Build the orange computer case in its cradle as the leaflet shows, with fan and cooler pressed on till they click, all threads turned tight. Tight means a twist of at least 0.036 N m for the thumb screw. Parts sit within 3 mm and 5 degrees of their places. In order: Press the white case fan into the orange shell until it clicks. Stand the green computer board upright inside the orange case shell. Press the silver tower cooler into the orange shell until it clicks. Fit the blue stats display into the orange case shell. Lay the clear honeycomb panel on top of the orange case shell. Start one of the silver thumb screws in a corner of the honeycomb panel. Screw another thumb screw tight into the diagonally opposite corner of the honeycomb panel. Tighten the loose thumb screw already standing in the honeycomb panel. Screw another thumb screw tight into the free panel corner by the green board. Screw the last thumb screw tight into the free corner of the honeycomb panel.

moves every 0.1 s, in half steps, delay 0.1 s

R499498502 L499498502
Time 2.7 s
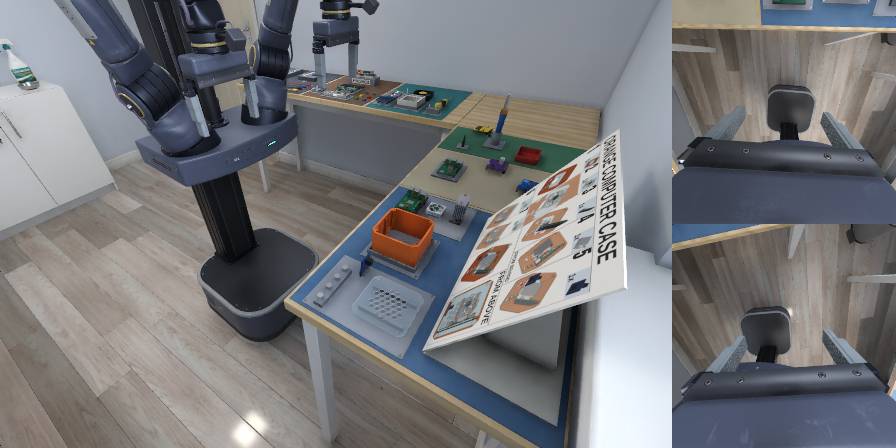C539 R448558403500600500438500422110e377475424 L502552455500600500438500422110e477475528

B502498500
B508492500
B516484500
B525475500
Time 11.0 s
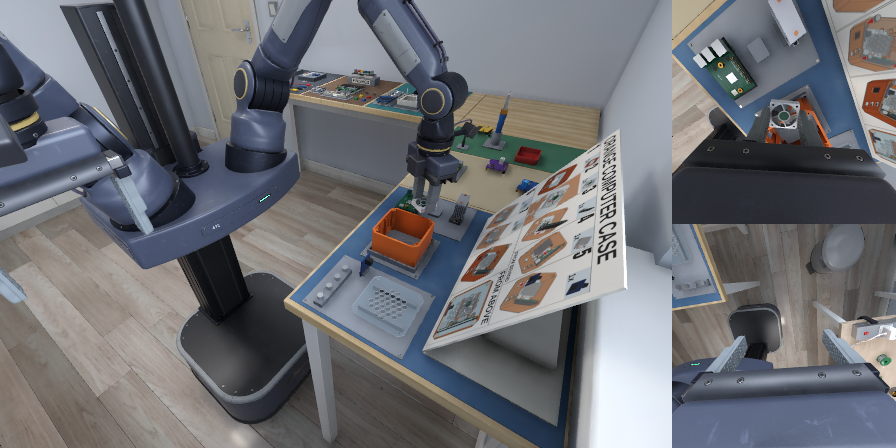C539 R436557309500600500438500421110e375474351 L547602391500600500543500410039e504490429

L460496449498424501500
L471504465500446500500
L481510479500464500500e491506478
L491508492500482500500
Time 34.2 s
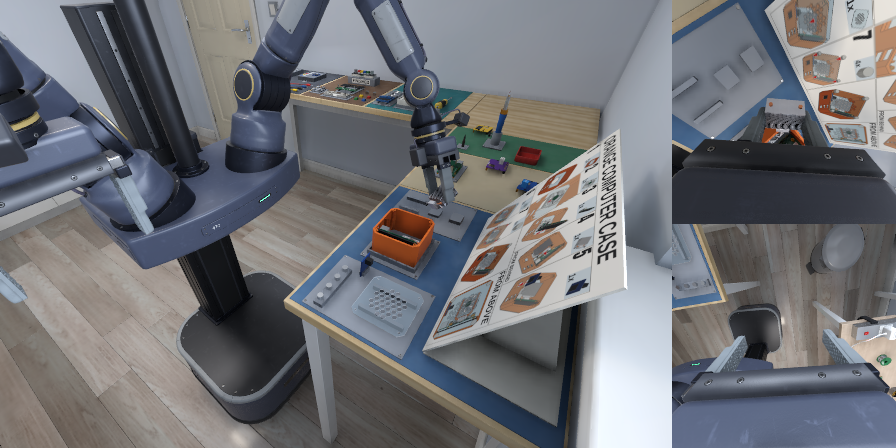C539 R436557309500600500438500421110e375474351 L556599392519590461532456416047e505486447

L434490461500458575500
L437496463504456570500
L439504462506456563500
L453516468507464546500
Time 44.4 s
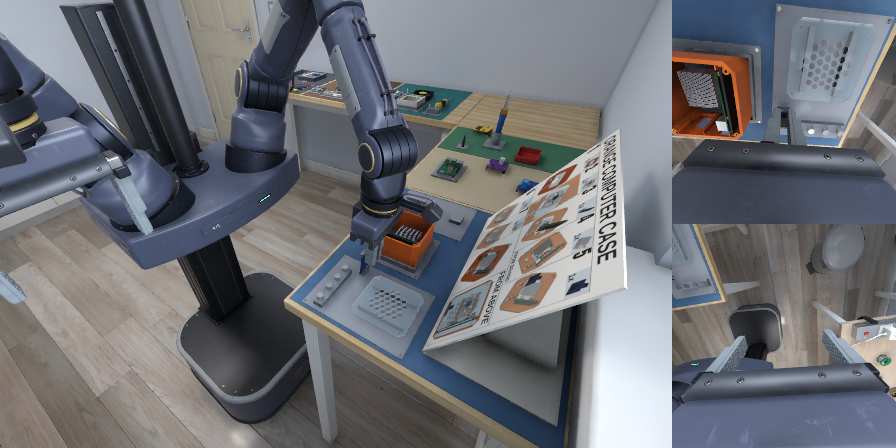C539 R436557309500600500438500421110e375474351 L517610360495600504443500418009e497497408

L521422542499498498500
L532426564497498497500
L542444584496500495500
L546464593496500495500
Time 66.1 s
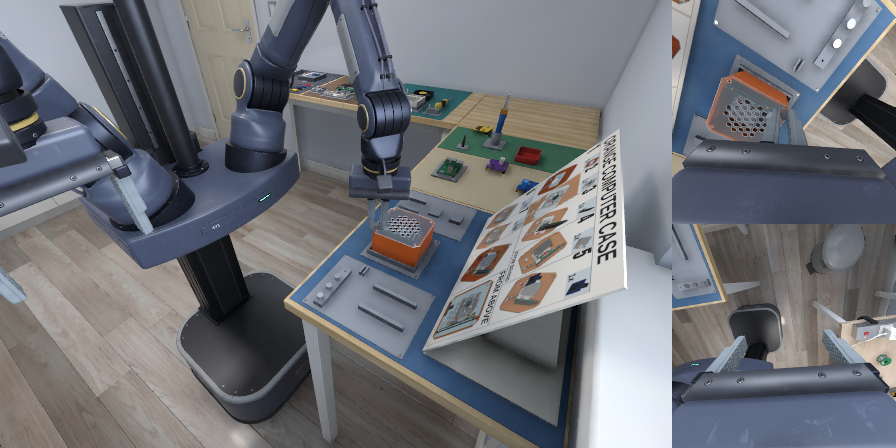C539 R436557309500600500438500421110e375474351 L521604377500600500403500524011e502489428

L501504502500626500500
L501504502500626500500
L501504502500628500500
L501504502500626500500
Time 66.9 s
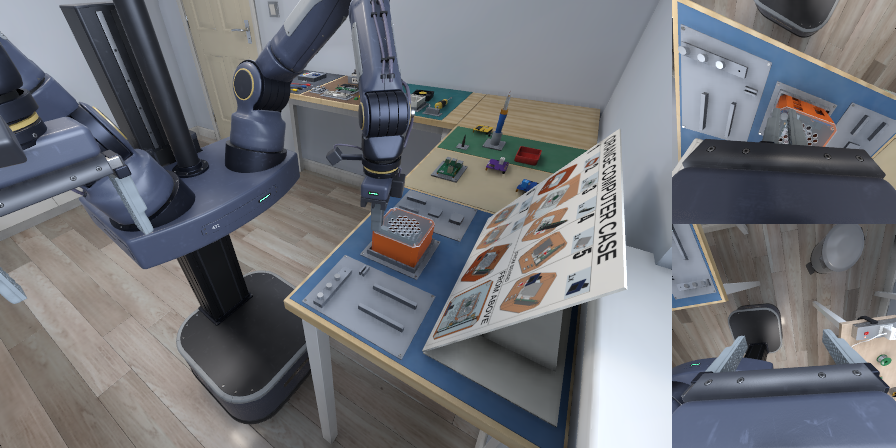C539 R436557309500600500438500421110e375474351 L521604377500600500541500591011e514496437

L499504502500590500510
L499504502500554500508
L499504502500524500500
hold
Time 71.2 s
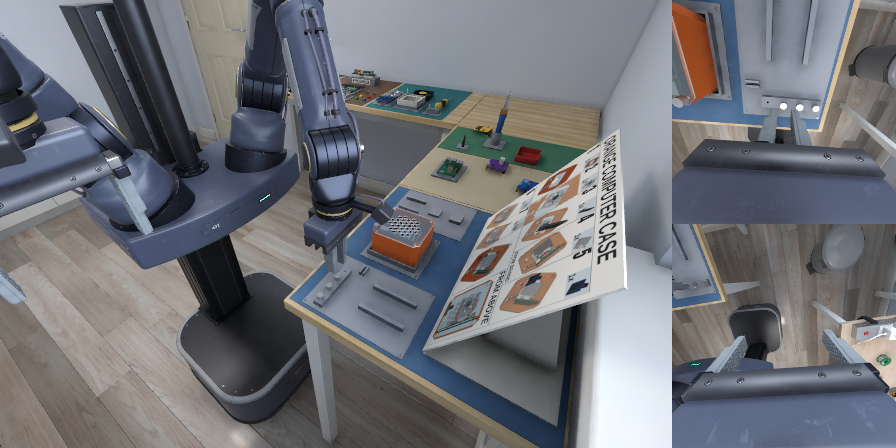C539 R436557309500600500438500421110e375474351 L500610355500600500444500417019e483492404

L499530504
L501532502
L499532502
L501526502
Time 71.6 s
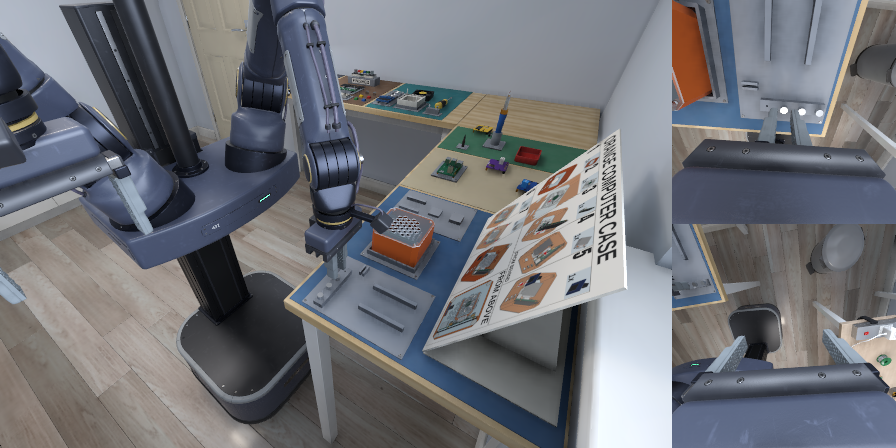C539 R436557309500600500438500421110e375474351 L500615355500600500444500417019e484495401

L499514504
L501504502
hold
L499498502500500500488
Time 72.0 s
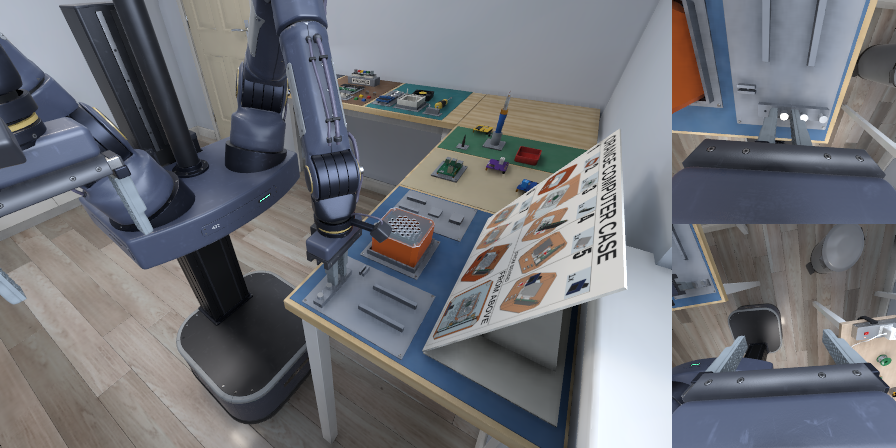C539 R436557309500600500438500421110e375474351 L500619355500600500444500417019e485497399

L499498502
hold
hold
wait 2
L501488502
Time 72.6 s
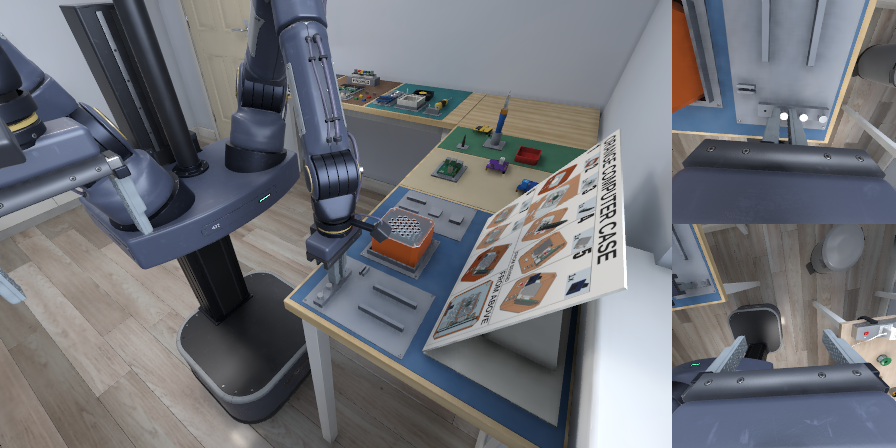C539 R436557309500600500438500421110e375474351 L500619355500600500444500417011e485497399

L501472504500498500500
L511450507500480500500
L523436514500458500500
L538438522500432500500
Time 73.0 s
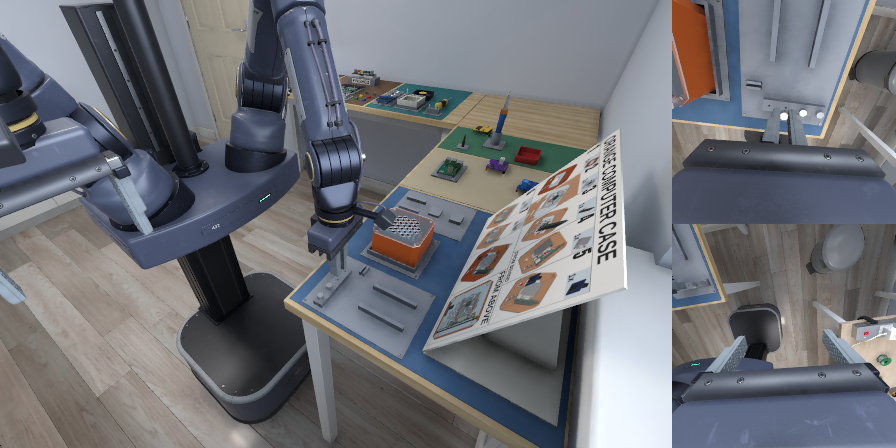C539 R436557309500600500438500421110e375474351 L501612356500600500451500413011e484494402

L548446529500410500500
L553460532500398500500
L558468533500392500500e480490504
L558476533499390498500
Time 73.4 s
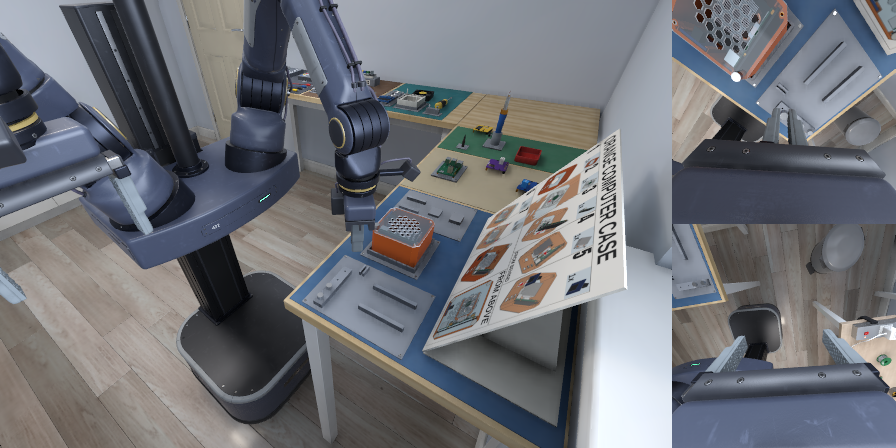C539 R436557309500600500438500421110e375474351 L511602361499600500513500401011e481488407

L558482535499388498500
L558486533500392500500
L560488534500390500500
L560490534500390500500
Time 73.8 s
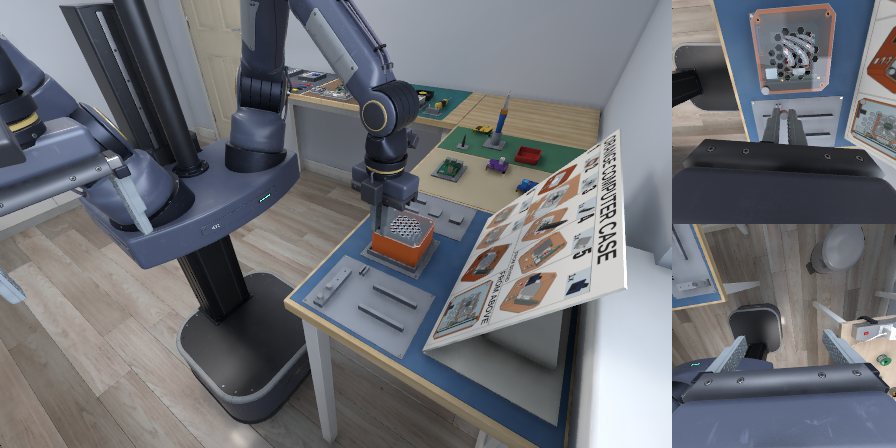C539 R436557309500600500438500421110e375474351 L523598368500600500579500439011e478488406

L558492535500390500500
L558496533500392500500
L560498534500388500500
L558502533500392500500
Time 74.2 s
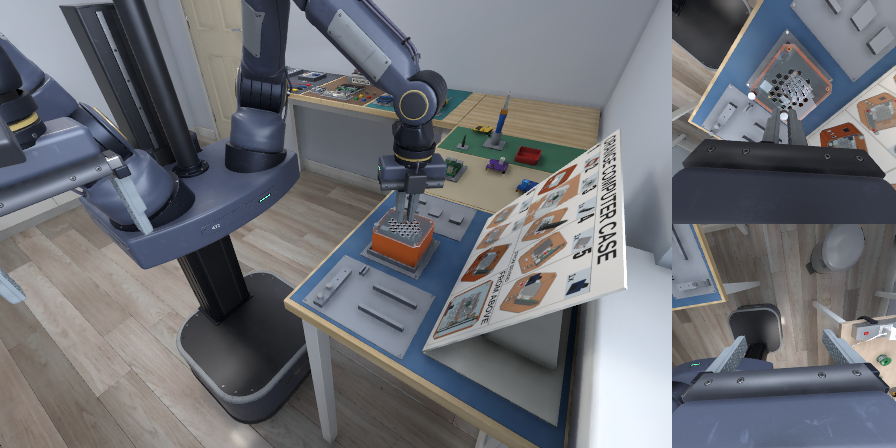C539 R436557309500600500438500421110e375474351 L535597374499600500599501513011e479491403

L556504533501392498500
L551508531501400498500
L546512528500410500500
L535516521498436501500
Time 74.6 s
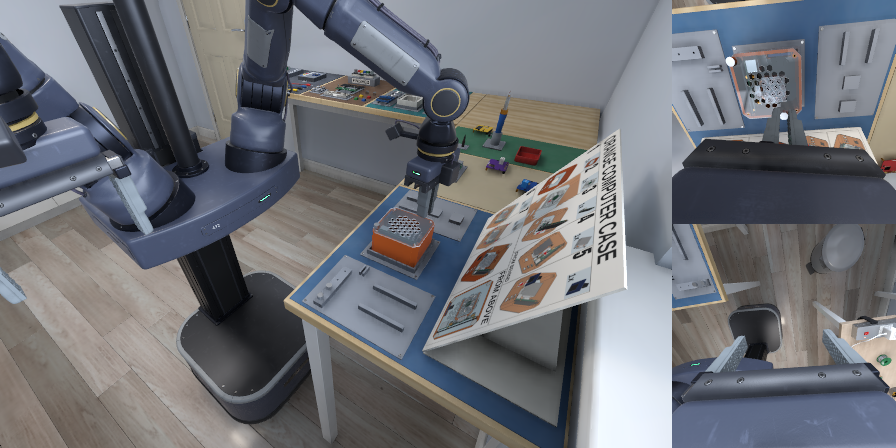C539 R436557309500600500438500421110e375474351 L547599381500600500564500577011e482497397

L523516514500458500500
L511510507499480498500
L501504504499492498500
hold
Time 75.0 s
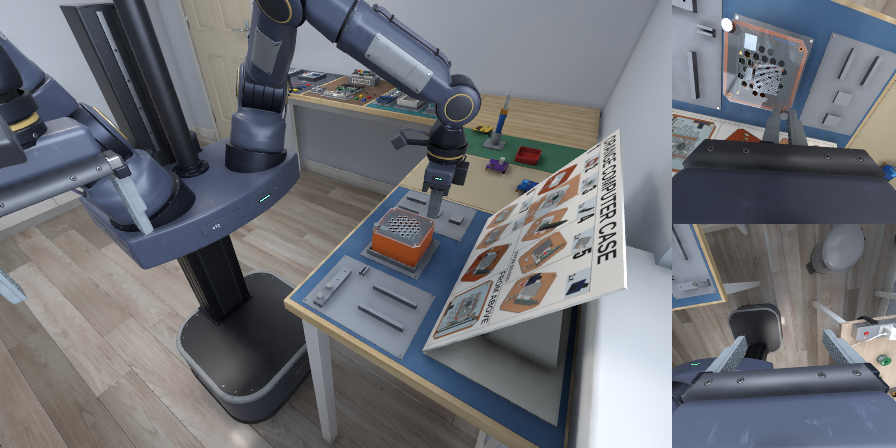C539 R436557309500600500438500421110e375474351 L551601383500600500541500591011e485501395

L499498502
hold
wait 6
L499504502
L501508502
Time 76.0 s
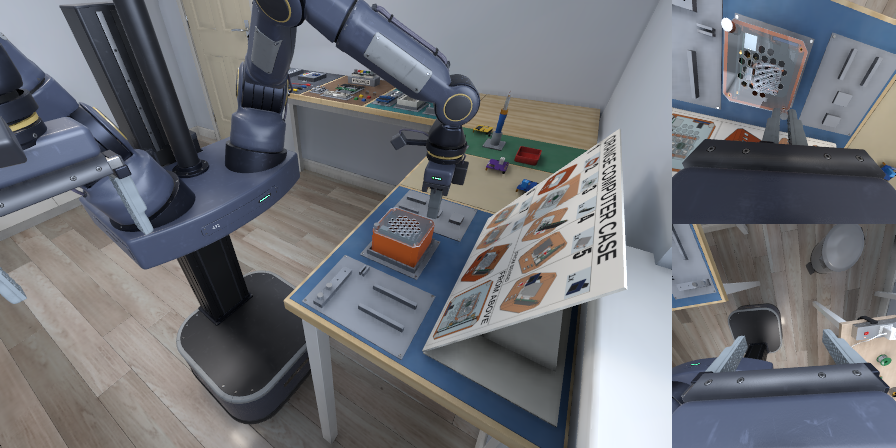C539 R436557309500600500438500421110e375474351 L551601383500600500541500591011e485501395

L501510502501500502500
L500506500
L498504501
L499504502
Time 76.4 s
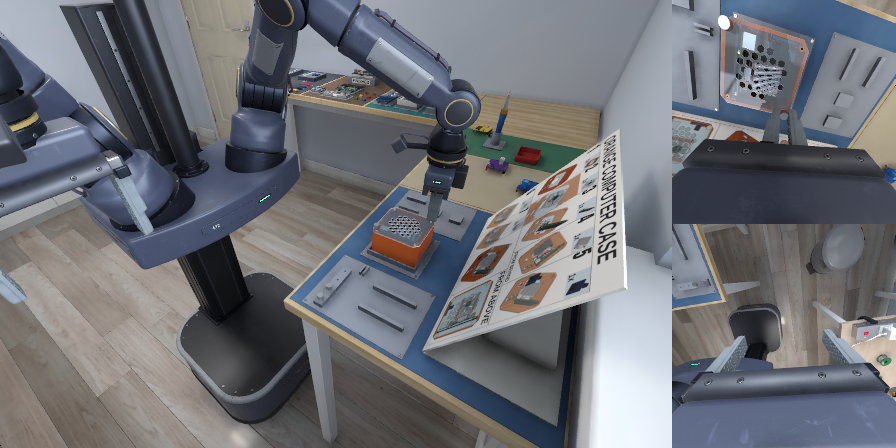C539 R436557309500600500438500421110e375474351 L551603383500600500541500591011e486502394

L499506502
L499508502
hold
hold
L499504502500518500500
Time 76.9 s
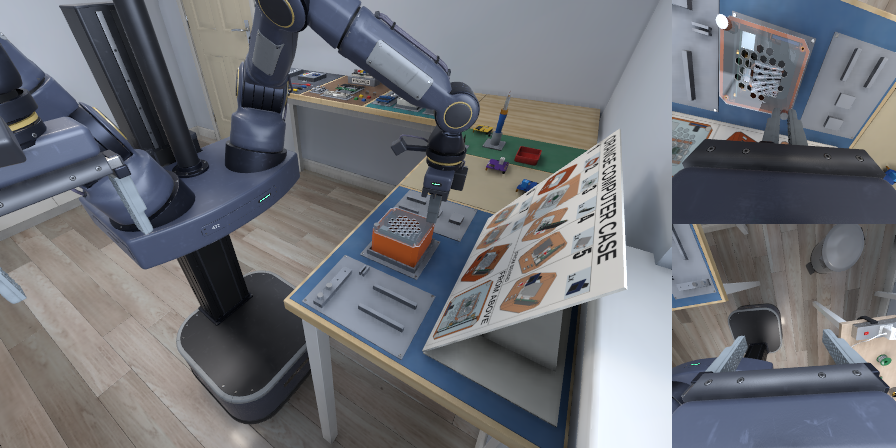C539 R436557309500600500438500421110e375474351 L551604383500600500541500591011e486503394

L499504502500540500500
L499504502500576500500
L499504502500606500500
L499504502500622500500
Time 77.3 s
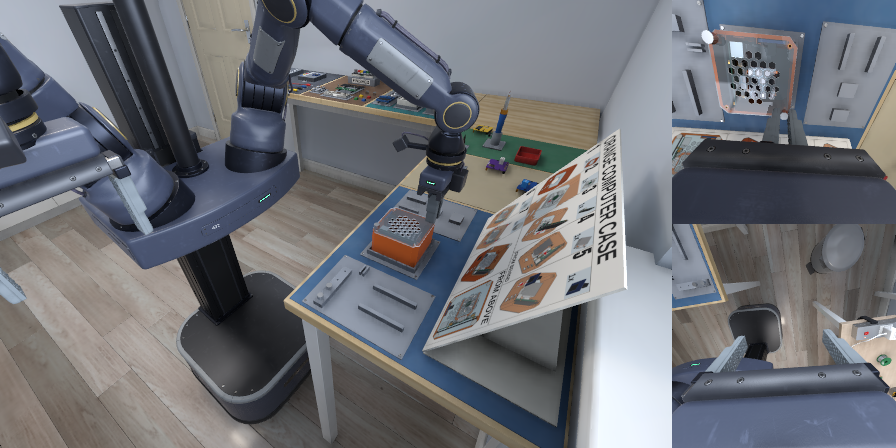C539 R436557309500600500438500421110e375474351 L551604383500600500564500577011e488501396

L499504502500624500500
L499504502498626501500
L499504502498626501500
L499504502500624500500
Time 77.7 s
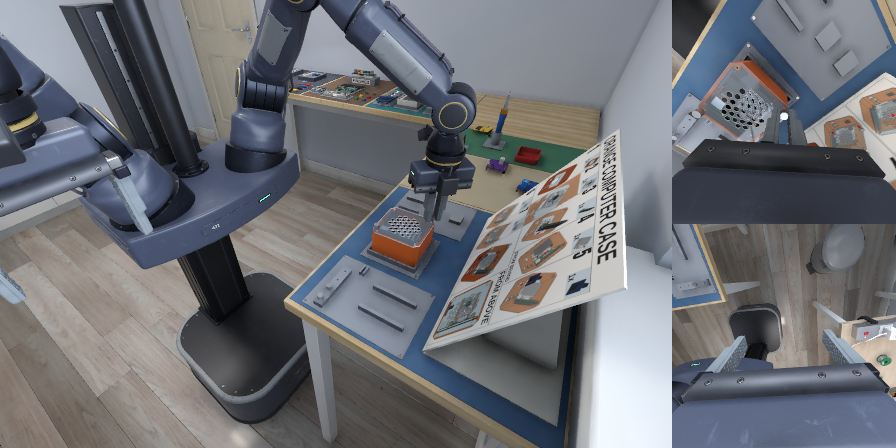C539 R436557309500600500438500421110e375474351 L551604383500600500600500501011e493497404

L499504502500626500500
L499504502500628500500
L501504504500624500500
L501504504500624500500
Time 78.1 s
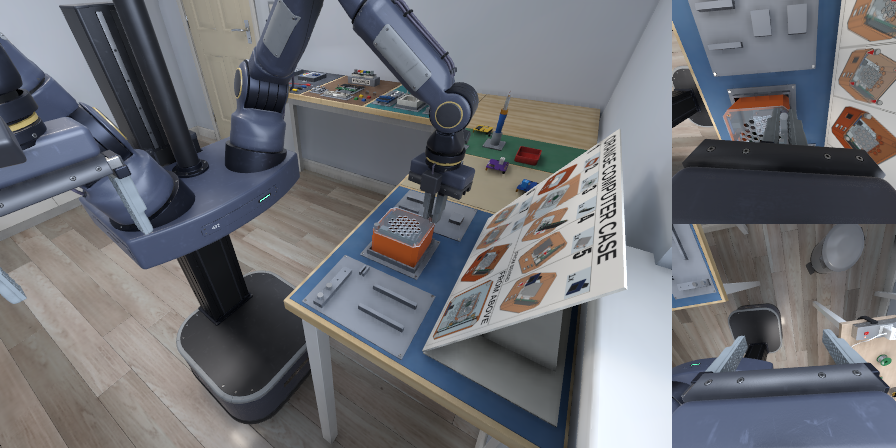C539 R436557309500600500438500421110e375474351 L551604383500600500564500423011e499495412

L501504502500626500500
L501504502500624500500
L501504502500628500500
L501504502500626500500
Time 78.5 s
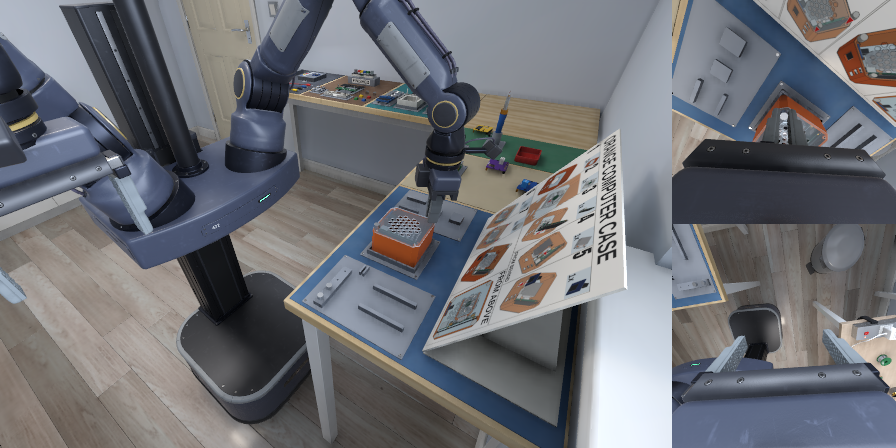C539 R436557309500600500438500421110e375474351 L551604383500600500483500401011e504494420

L501504502500624500500
L501504502500626500500
L501504502500624500500
L501504502500626500500
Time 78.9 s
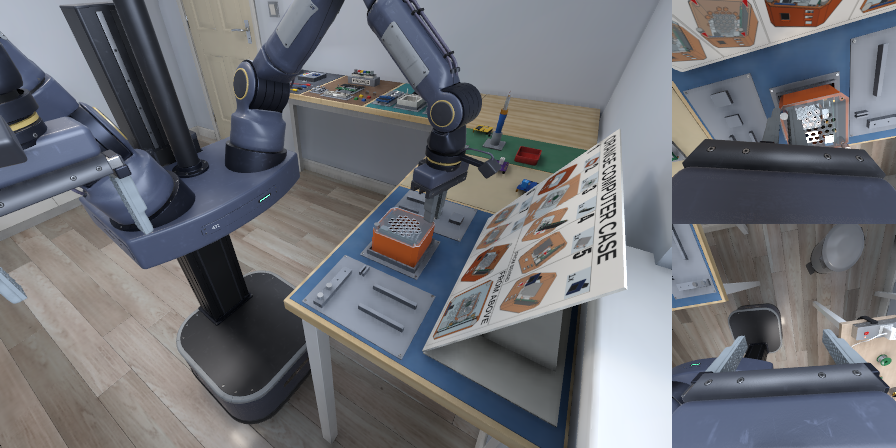C539 R436557309500600500438500421110e375474351 L551604383500600500414500449011e510495427

L501504502500626500500
L501504502498626501500
L500504500498626501500
L500504500500626500500
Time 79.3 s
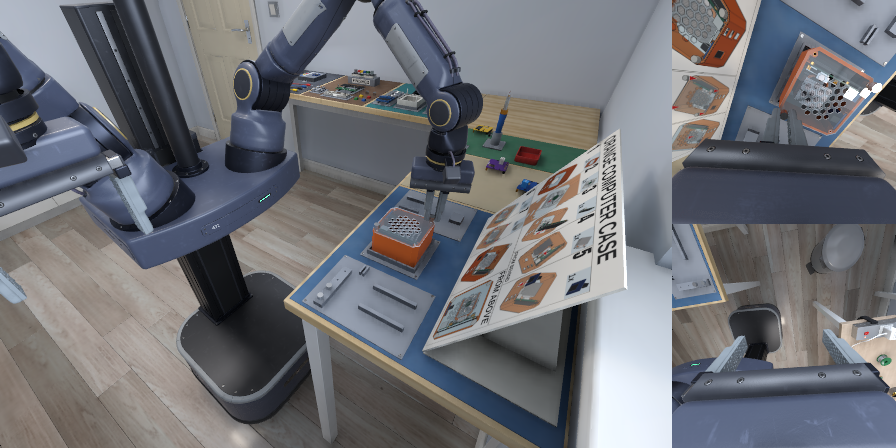C539 R436557309500600500438500421110e375474351 L551604383500600500406500534011e514498433

L500504500499628498500
L498504501500626500500e518516520
L498504501500624500500
L498504501500628500500
